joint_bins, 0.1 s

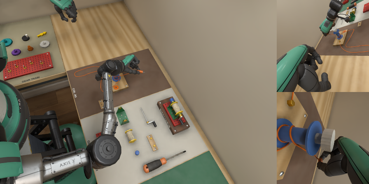R joints 70 10 -79 84 12 -61 4, 610 89 61, 66 -35 -67, 46 89 -1, 0, tips 16 40 124, 16 59 125, 7 45 63, -10 43 56, -22 42 51. L joints 114 107 -103 102 132 -68 -66, 396 431 171, 15 -21 -97, -57 78 -26, 14, tips 18 -27 106, 17 -67 107, 6 -44 74, -10 -40 66, -22 -40 59. Torso joints 238. Base. Camera 331 -373 785, 27 42 -87, 89 -45 6

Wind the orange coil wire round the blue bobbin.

131 114 122 117 124 125 133 0 128 128 128 128 128 128 128 128 128 128 128 128 128 128 128 128 128 128 128 128 128 128 37 128 128 128 128 128 128 128 128 128 128 128 128 128 128 128 128 128 128 128
